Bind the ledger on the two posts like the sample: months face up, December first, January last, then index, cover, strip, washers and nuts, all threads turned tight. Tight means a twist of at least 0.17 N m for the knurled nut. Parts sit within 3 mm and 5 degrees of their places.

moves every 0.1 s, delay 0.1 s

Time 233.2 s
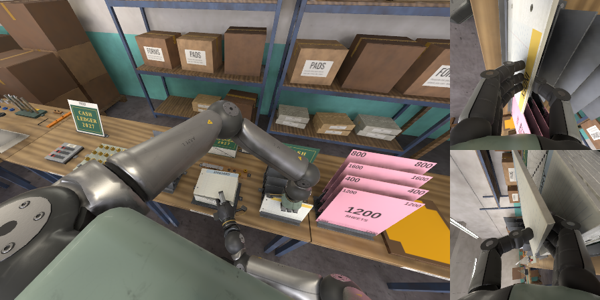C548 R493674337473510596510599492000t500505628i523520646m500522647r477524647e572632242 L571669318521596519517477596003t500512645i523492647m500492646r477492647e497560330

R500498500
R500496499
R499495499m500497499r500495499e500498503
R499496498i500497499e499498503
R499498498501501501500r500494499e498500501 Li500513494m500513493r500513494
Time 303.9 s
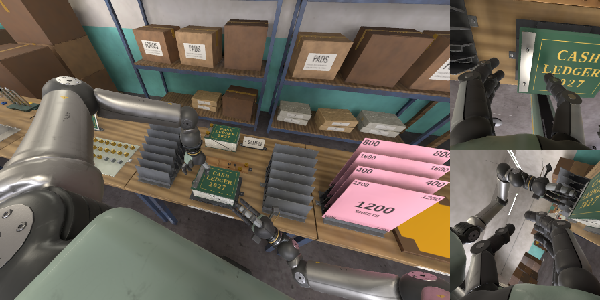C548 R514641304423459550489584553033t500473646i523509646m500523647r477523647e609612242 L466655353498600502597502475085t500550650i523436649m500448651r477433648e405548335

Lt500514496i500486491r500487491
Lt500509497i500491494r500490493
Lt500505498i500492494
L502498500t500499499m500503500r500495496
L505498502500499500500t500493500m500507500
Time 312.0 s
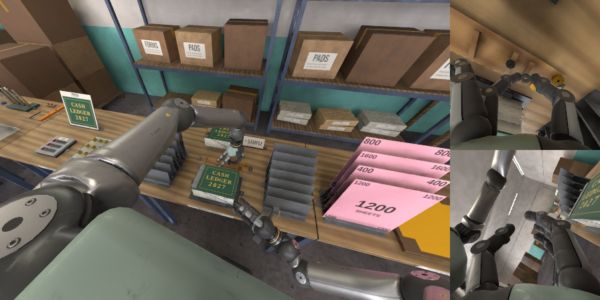C548 R513640304423459550489584553033t500473646i523509646m500523647r477523647e609611242 L513675383500600500598499520014t500518645i523406637m500486646r477405636e461565343

L479460495
L471472488
L461484481
L454492476
L452497473
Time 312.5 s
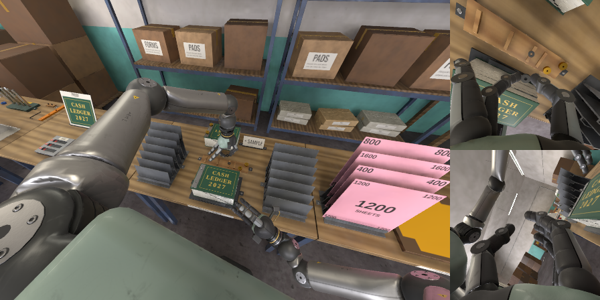C548 R513640304423459550489584553033t500473646i523509646m500523647r477523647e609611242 L499658380500600501598499520014t500518645i523406637m500486646r477405636e441553345

L452499472
L455499474
L459500477
L469503481
L478505486
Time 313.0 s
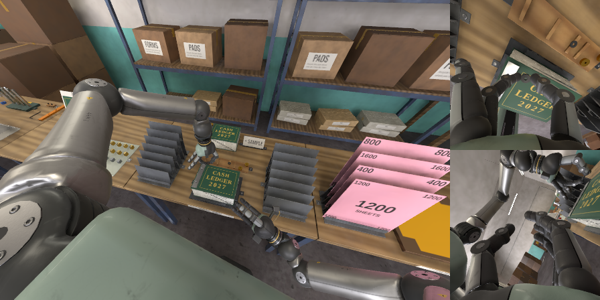C548 R514640304423459550489584553033t500473646i523509646m500523647r477523647e610611242 L475657367501600501598499520014t500518645i523406637m500486646r477405636e414552339

L488504492
L495502496499500501500
L498501498
hold
hold
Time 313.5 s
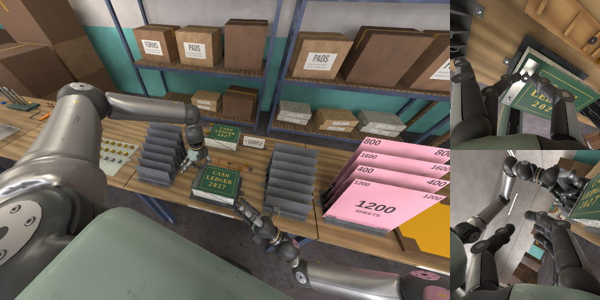C548 R514640304423459550489584553033t500473646i523509646m500523647r477523647e610611242 L468659363500600500598500520014t500518645i523406637m500486646r477405636e408553336

hold
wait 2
L502499499e504496503
hold
hold
L501499498
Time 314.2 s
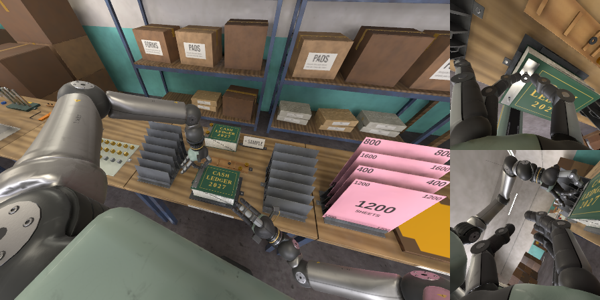C548 R514640304423459550489584553033t500473646i523509646m500523647r477523647e610611242 L468659363500600500598500520014t500518645i523406637m500486646r477405636e409552337

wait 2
L500499499
hold
L499501499
L499502499
L500503499
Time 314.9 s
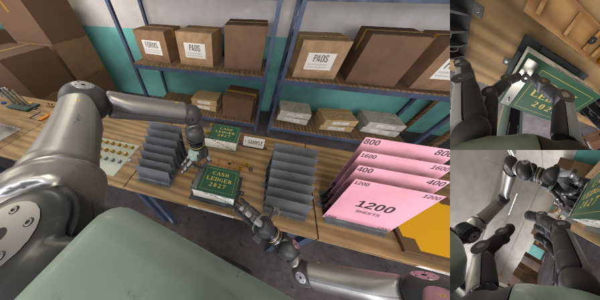C548 R514640304423459550489584553033t500473646i523509646m500523647r477523647e610611242 L468660363500600499598500520014t500518645i523406637m500486646r477405636e409552337

L500503499
L500502499
hold
hold
hold
Lt500499500i500498498m500502500r500498499
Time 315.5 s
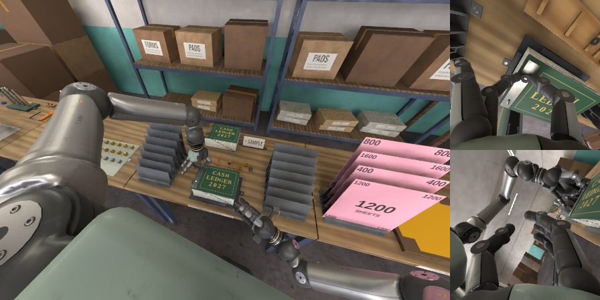C548 R514640304423459550489584553033t500473646i523509646m500523647r477523647e610611242 L468661363500600499598500520014t500518645i523406637m500486647r477405636e409553337

Lt500499500i500499500m500501500r500499500
Lt500501500m500499500
hold
Lt500502500i500499500m500499500
Li500502502m500499500
